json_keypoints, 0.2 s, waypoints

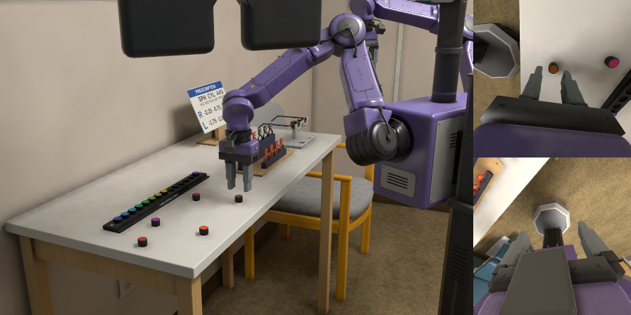R 416 -80 1094, 0 0 -100, 0 -100 0, 94. L 302 484 847, 0 0 -100, 86 50 0, 37. Base. Camera -726 1169 1309, 80 -53 -30, -56 -83 -2
{"right": {"points": [416.1, -80.0, 1214.1, 416.1, -23.0, 1094.1, 416.0, -137.0, 1094.1]}, "left": {"points": [302.2, 484.0, 967.2, 326.6, 498.0, 847.2, 277.6, 469.5, 847.2]}, "base": [0.0, 0.0, 0.000]}

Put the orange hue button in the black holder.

{"right": {"points": [416.0, -80.2, 1214.2, 416.1, -23.1, 1094.2, 415.9, -137.1, 1094.1]}, "left": {"points": [302.0, 487.7, 952.1, 324.1, 500.3, 832.0, 279.4, 474.4, 832.2]}}
